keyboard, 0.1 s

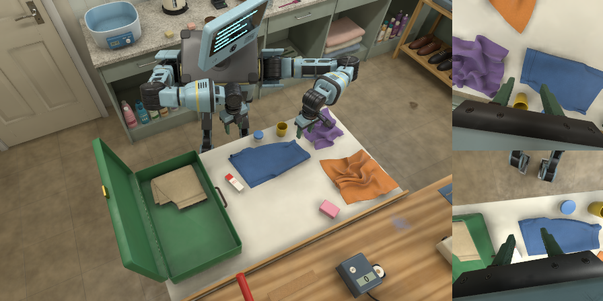R 3 1056 876, 0 100 0, 85 0 53, 52. L 321 1099 878, -1 100 0, -84 -1 -53, 53. Base. Camera 1240, -2 81 58, 100 3 0

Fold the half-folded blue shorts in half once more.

L> f6
